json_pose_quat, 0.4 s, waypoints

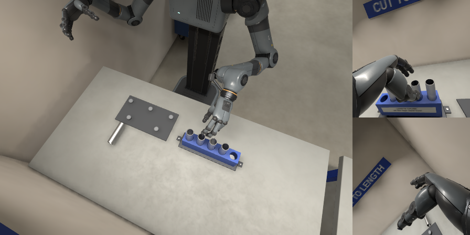R 499 -303 416, 52 84 -14, 85 -53 -5, 96, tips 17 -13 122, 29 106 123, 6 107 125, -18 107 121. L 579 263 191, 48 -31 -82, -86 -37 -36, 53, tips 17 -12 124, 27 -81 124, 6 -82 125, -13 -40 67. Base. Camera 885 301 906, -37 -21 -91, -45 89 -2
{"right": {"position": [0.499, -0.303, 0.416], "rotation": [0.335, -0.668, -0.349, -0.566], "gripper": 0.096, "thumb": [0.017, -0.013, 0.122], "index": [0.029, 0.106, 0.123], "middle": [0.006, 0.107, 0.125], "ring": [-0.018, 0.107, 0.121]}, "left": {"position": [0.579, 0.263, 0.191], "rotation": [0.017, -0.773, 0.560, -0.298], "gripper": 0.053, "thumb": [0.017, -0.012, 0.124], "index": [0.027, -0.081, 0.124], "middle": [0.006, -0.082, 0.125], "ring": [-0.013, -0.040, 0.067]}, "base": [0.000, 0.000, 0.000]}

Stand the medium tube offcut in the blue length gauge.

{"left": {"position": [0.575, 0.164, 0.169], "rotation": [0.104, -0.641, 0.715, -0.258], "gripper": 0.054, "thumb": [0.017, -0.012, 0.123], "index": [0.026, -0.082, 0.124]}}
